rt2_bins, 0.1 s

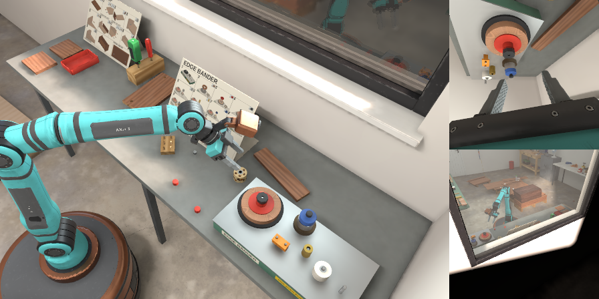R 571 -546 270, 32 -60 -73, 88 47 0, 62. Base. Camera -23 -933 1175, 51 38 -77, 62 -79 2

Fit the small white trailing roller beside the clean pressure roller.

0 131 147 131 127 127 131 112 128 128 128
